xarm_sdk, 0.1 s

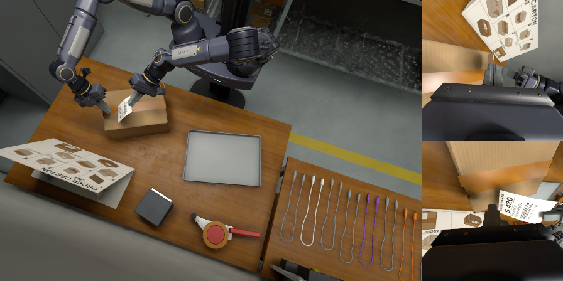R 575 -273 992, 2 47 -88, -57 73 38, 0. L 520 -178 1046, 71 -37 -60, 36 -53 77, 0. Base. Camera 826 261 1937, -32 -9 -94, -42 90 6
right.set_servo_cartesian([575.2, -273.2, 991.7, 156.7, 16.4, -148.7])
right.set_gripper_position(0)
left.set_servo_cartesian([520.3, -178.1, 1045.7, 127.9, -14.0, 51.8])
left.set_gripper_position(1)
base.move(0.0, 0.0, 0.0)

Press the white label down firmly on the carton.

right.set_servo_cartesian([575.1, -273.1, 991.7, 156.8, 16.3, -148.7])
left.set_servo_cartesian([520.4, -177.8, 1045.8, 128.0, -14.0, 51.8])
left.set_gripper_position(3)
